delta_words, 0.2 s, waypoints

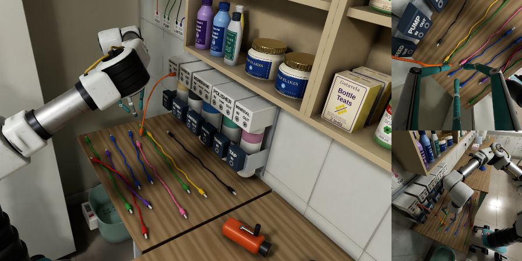R -196 611 1068, 22 97 14, -69 25 -68, 41, tips 0 -27 200, 23 13 200, -23 13 200. Base. Camera 780, 4 54 84, 100 -8 0

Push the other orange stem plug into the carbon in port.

R left 15 down 30 near 20 tipaway 1 cw 11 tipleft 7 close 1t500500500i500500500m501500500
